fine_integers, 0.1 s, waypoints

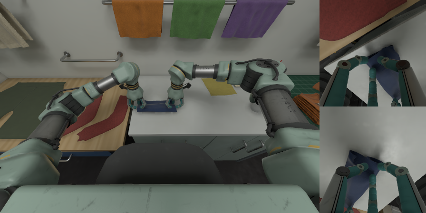R 517 -87 459, 0 0 -100, -100 -1 0, 26, tips 0 -21 147, 18 11 146, -18 10 147. L 513 131 460, -1 -1 -100, 100 2 -1, 26, tips 0 22 147, 18 -10 146, -18 -10 146. Base. Head 0 52. Camera 102 0 973, 62 0 -79, 0 -100 0
51655,-8701,45921,-22345,22082,-68,2631,0,-2117,14665,1843,1082,14627,-1810,1049,14662,51293,13082,45998,21956,22408,-239,2614,0,2153,14661,1809,-1031,14623,-1810,-1037,14619,0,0,0,-23,9019

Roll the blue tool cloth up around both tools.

51641,-8686,45335,-22398,22095,-6,2658,0,-2141,14673,1880,1096,14611,-1821,1050,14644,51271,13134,45435,21984,22459,-334,2660,0,2178,14670,1836,-1058,14636,-1847,-1045,14632,-7,-14,1,-69,9014
